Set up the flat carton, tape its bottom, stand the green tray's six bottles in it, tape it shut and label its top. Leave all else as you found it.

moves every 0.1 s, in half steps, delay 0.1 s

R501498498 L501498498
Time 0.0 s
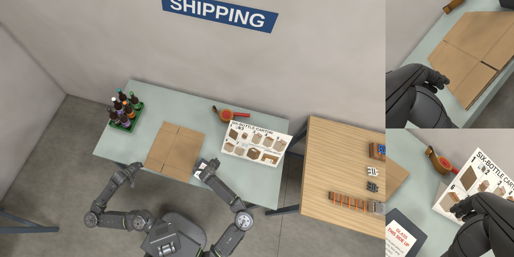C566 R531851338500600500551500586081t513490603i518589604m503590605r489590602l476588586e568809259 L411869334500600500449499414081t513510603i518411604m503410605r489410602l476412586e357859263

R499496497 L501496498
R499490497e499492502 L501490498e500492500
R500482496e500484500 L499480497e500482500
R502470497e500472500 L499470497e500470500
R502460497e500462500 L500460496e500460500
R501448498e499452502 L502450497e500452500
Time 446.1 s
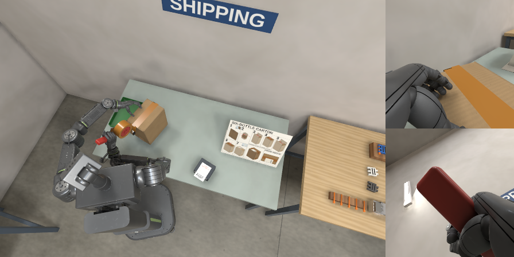C566 R370800377440464572561422512000t503542594i516527578m506531569r493523566l483526567e455854341 L406839432555578468435515426062t514498605i518423605m503423605r489422602l477422590e332799366

R515494521508500491500e525492513 Lt485499498
R511490516511500490500e524488519
R509488512514500488500e523488521
R507488511515500486500 Lt485499498
R509488512515500486500 Lr499503501
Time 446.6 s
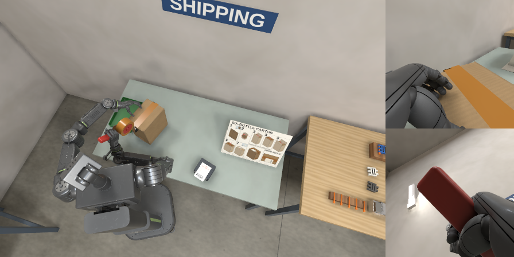C566 R373801381438463569558419508000t502542594i516527578m506531569r493523566l483526567e459853342 L406839432554578468435515426062t514498605i518423605m503423605r489422602l477422590e332799366

R509488512515500486500
R510488511516500489500 Lt484500498
R510490511516500489500m500497497l503499494
R510492511514500488500
Ri500498498
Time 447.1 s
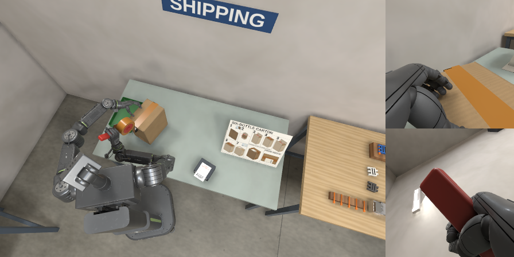C566 R373799382437462567554416503000t504542595i516528579m506531569r493522565l484524565e461851345 L406839432555578468435515426062t514498605i518423605m503423605r489422602l477422590e332799366

hold
Lt483500497r499504500
R504496505
Lr500505500
hold
R504500505 Lt483500498
R504514505
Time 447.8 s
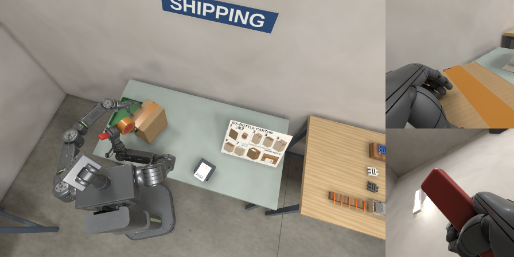C566 R374798383436462567553415502000t504542595i517528579m506531569r493522565l484524565e462851345 L406839432555578468435515426062t513498604i518423605m503423605r489422602l477422590e332799366

R504530505 Lt482500498
R504546505
R504554505
R504552505
R504546505512498491500
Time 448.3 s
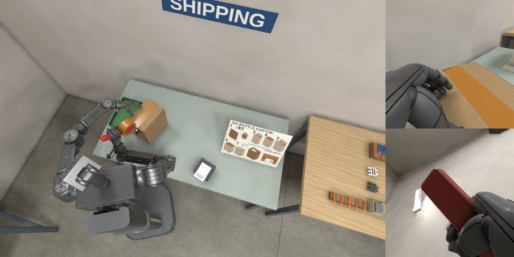C566 R374805383436462567553415502000t504542595i517528579m506531569r493522565l484524565e463851344 L406839432554578468435515426062t513498605i518423605m503423605r489424602l477422590e332799366

R504530505
R504512505
R503486507 Lt483501497r500503501
R503460507510498492500
R503438507 Lt484501497r499502501
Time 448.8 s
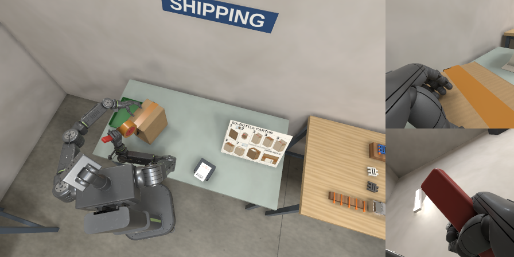C566 R374808383436461567553415501000t504542595i517528579m506531569r493522565l484524565e463851344 L406839432554578468435515426062t513498605i518423605m503423605r490424602l477422590e332799366

R502430504
R502432504
R502438504
R502450504 Lt485501498r499501500
R503460502
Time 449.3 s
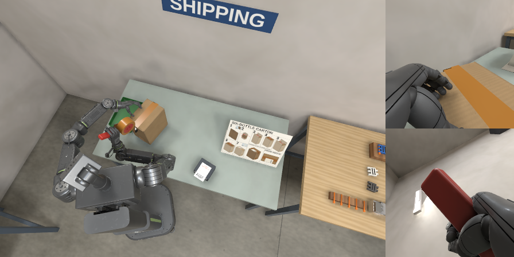C566 R374797383436462567553415502000t504542595i517528579m506531569r493522565l484524565e462851346 L406839432554578468435515425062t513498604i518423605m503423605r490424603l477422590e332799366

R502470501
R499476497 Lr499501500
R495478490504498498500 Lt485501498
R487478483498498499500 Lt485500498r498499500
R482474475491500504500 Lt486500498
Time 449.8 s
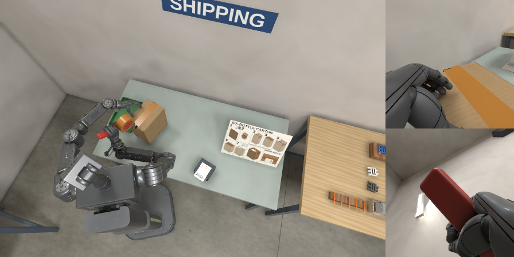C566 R374792382435461565551414499000t504542595i516527578m506531569r493522566l484524565e462849348 L407839432554578468435515426063t513499604i518423605m503423605r490425602l477422590e332799366

R476470469485500510500l503499494 Lr498499500
R472470462477500514500 Lr498498500
R467472457473500518500
R467476454472500520500 Lt486500499
R468480455475500518500 Lr498498501
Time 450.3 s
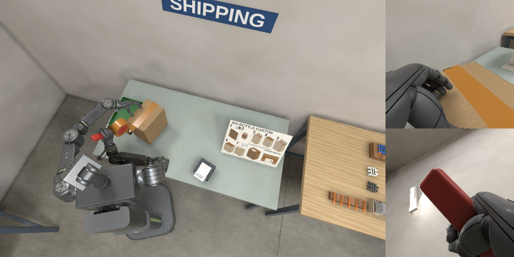C566 R369787377438463569558419508000t504542595i516527578m506531569r493522566l484524565e452853342 L406839432554578468435515426063t513499604i518423605m503423605r490424602l477422590e332799366

R477486468481500512500 L498508499t487500499
L495498501504502498500
L484480504r498498500
L472462509
L456442506504500498500t490502498r501500500
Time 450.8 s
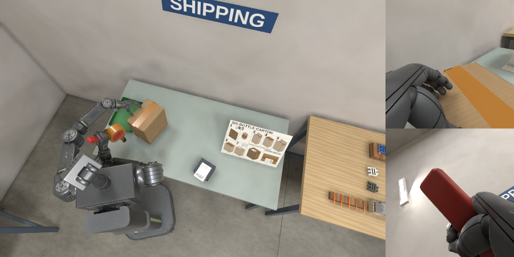C566 R365785371441467574565426518000t504542595i516527578m506531569r493522566l484524565e441856335 L405838432554577468435515426062t507498604i518423605m503423605r488422602l477422590e331799366

L448430506504500498500t502501500
L445432502t510500501r501501500
R500498496501500498500 L452444502t510499501
L467464501t507499501
L483480501
